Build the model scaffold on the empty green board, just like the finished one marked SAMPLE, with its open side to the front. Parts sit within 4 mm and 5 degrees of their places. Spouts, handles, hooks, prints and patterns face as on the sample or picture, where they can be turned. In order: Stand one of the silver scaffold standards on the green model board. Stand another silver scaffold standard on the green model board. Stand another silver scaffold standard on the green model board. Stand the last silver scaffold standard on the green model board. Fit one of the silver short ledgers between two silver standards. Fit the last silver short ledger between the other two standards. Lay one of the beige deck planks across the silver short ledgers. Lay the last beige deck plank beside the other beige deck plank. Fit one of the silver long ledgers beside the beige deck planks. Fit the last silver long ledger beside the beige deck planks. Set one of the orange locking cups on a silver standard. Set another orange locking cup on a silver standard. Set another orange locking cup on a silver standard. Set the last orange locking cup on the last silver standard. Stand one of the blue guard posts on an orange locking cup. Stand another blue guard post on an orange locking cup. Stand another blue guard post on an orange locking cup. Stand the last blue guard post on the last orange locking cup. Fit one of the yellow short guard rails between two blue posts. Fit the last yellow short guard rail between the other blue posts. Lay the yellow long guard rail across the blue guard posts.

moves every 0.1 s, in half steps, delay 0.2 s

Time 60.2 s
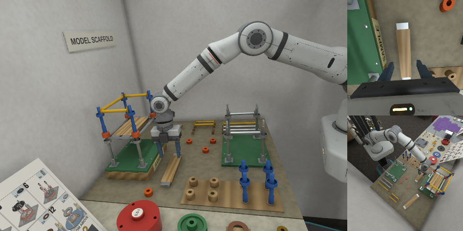C520 R482612433501600500597499476062e563509422

R500502500500500500500
R500500500
hold
hold
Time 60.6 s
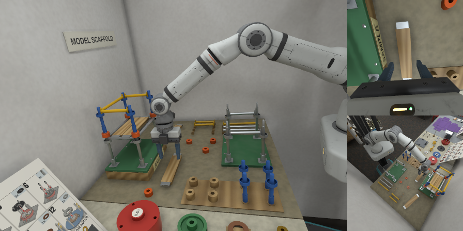C520 R482613433500600500597500475062e563509422

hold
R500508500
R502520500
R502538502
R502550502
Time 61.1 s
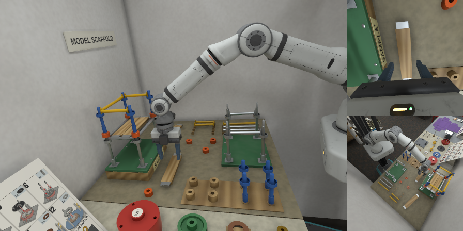C520 R482614433500600500597500475062e563510422

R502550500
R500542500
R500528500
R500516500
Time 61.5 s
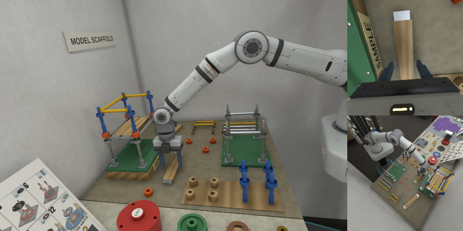C520 R482624433500600500597500475062e560515423

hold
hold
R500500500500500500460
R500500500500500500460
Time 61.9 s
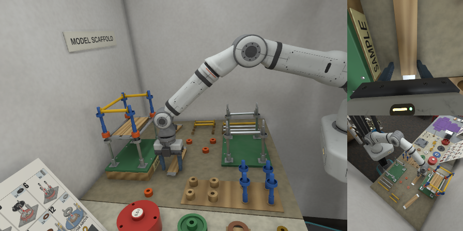C520 R482627433500600500597500475062e559517423

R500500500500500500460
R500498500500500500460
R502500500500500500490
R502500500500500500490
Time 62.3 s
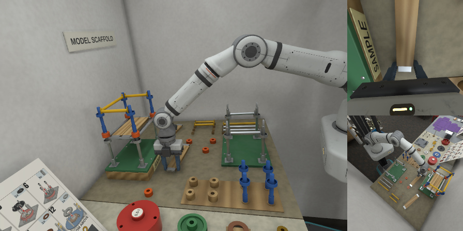C520 R482627433500600500597500475045e559517423

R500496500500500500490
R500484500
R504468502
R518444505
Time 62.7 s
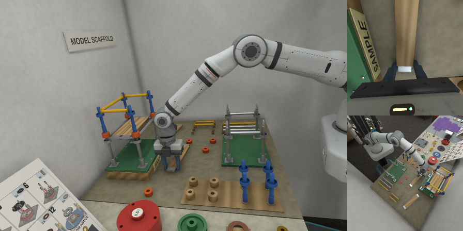C520 R482627433500600500597500475044e559517423

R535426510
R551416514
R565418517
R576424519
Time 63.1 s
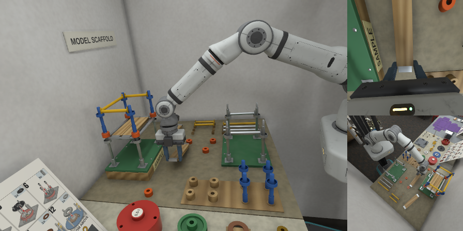C520 R487614434499600500597501475044e564508423

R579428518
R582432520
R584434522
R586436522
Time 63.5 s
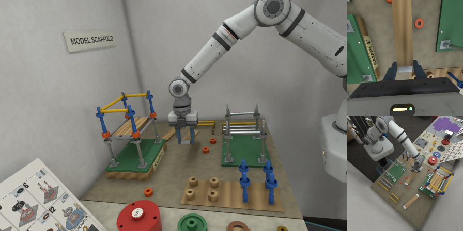C520 R503599438499600500597501475043e576489424

R588436522
R588438522
R590440522
R592446522
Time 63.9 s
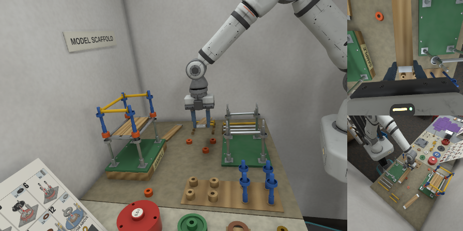C520 R521586443499600500597501475043e592474425

R596454519
R600468519
R603484517
R607504517500504496500
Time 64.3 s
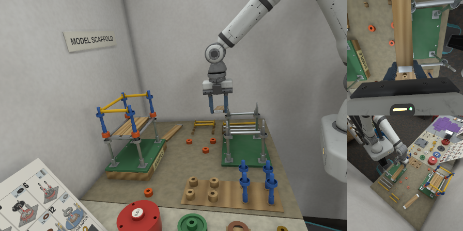C520 R540575447499600500597501475044e610464424

R605520515
R595532513500504496490
R577538511500504496490
R549536507500502498461
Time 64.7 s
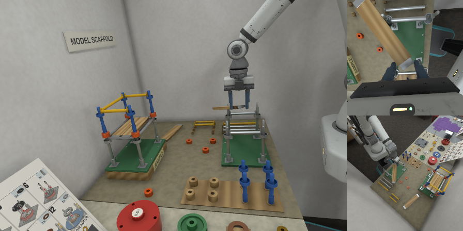C520 R562577450499600500597501476047e625458422

R522524502
hold
hold
R500500500
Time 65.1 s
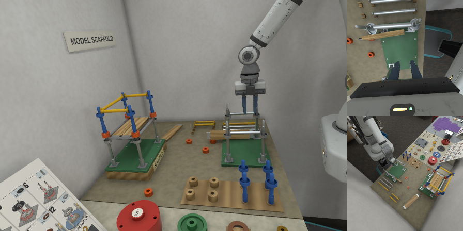C520 R571583451500600499597500475024e628457422

hold
R500500500500500500531
R492498505500492500500
R485500511500484500500
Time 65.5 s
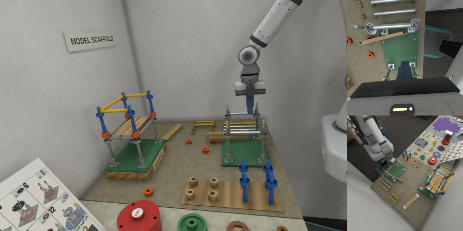C520 R571583451500600500597500475000e628457423

R475502520500474500500
R470502524500466502500
R468502524500464502500
R469502522500462502500
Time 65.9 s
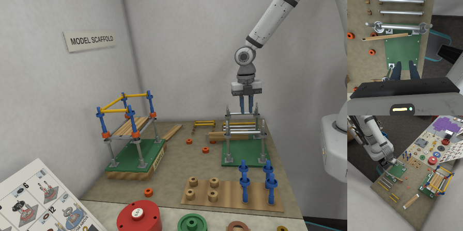C520 R567583454500600500599500489025e625458424

R469506522500462500500
R471506522502462500500
R471508520502462502500
R471508518500462502500
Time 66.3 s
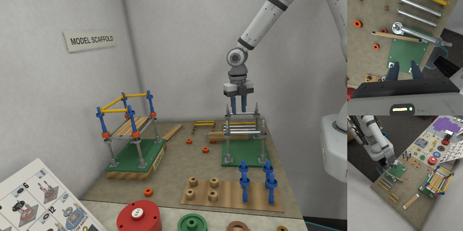C520 R560584459500600499599500516032e620460427

R473510520500462500500
R471510520500462500500
R473510520502462502500
R475512518502462502500
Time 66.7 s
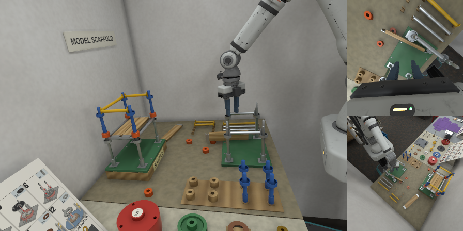C520 R555586463499600500590501543032e615463431

R475512520502462502500
R475514520500462500500
R475516520500462502500
R477520518500464502500
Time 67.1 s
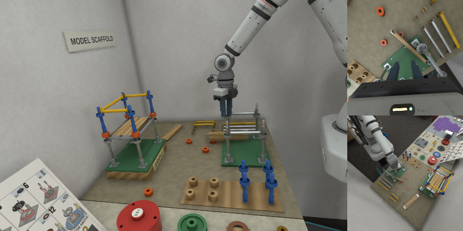C520 R549589467498600500575501566032e610466434

R481522519502464502500
R483524519502462500500
R485526519502462500500
R487530519502462500500
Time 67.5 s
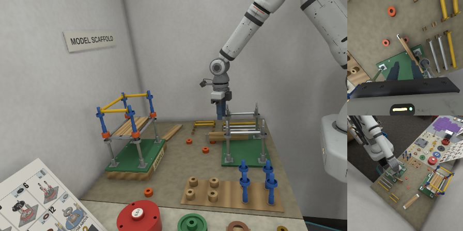C520 R544593471497600500554501584032e605470437

R489532517502462502500
R493536513500464502500
R497532508500468500500
R498526506502476500500
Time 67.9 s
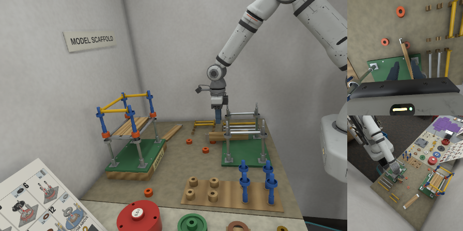C520 R542599475497600501529500596032e600474441

R500516502502486500500
R500508500500494502500
hold
R500500500500500500500
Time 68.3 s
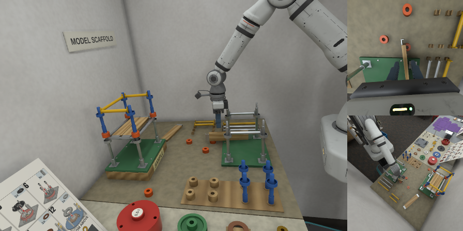C520 R542604476497600501514500599032e597477443

hold
hold
hold
R500514500
R500532500500498500500
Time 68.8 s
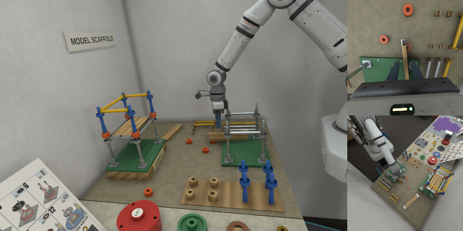C520 R541604476497600501513500599032e597477444

R500548500
R498554500
R500544500
R500526500
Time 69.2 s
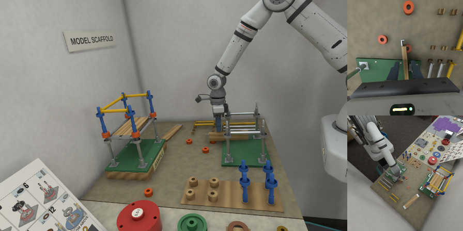C520 R541610476497600501513500599032e594480445

R500510500
hold
hold
R500498500500500500468
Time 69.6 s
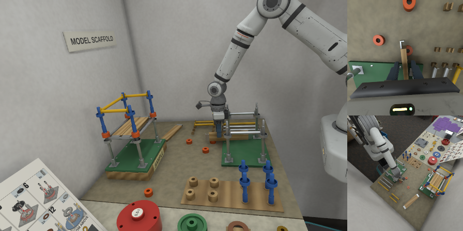C520 R541617476497600501513500599032e590484447

hold
hold
hold
hold
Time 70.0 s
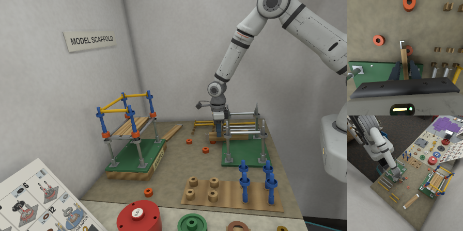C520 R541617476497600501513500599021e590484447

hold
hold
R500488500
R498474498500502500500
R490456495494508506500
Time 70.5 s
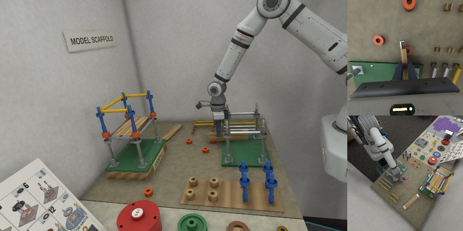C520 R541617476497600501513500599012e590484447

R477446490487514511500
R461444481481518513500
R442450474479520516500
R432464469477522516500
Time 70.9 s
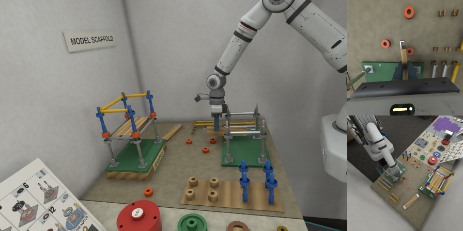C520 R538607474491600495519507598012e594480446

R428476469475522516500
R426490469473522516500
R426502467473522514500
R428510469473522514500
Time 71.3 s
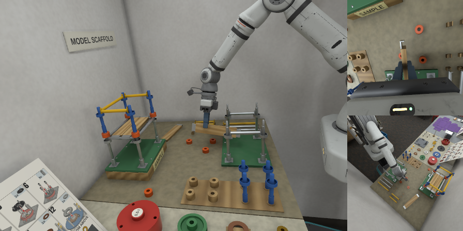C520 R523600468479596481533525591012e594480445

R430516469473522512500
R432522469471520512500
R434530471471520510500
R438542472471520510500
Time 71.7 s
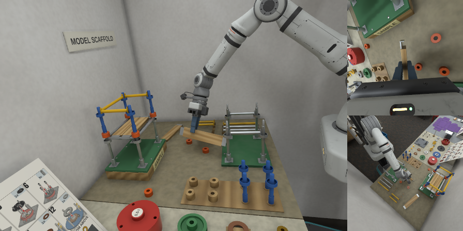C520 R508603462466588467543546578012e588486447

R444550476471520510500
R458558479472516508500
R471560486476514506500
R485552493482508505500
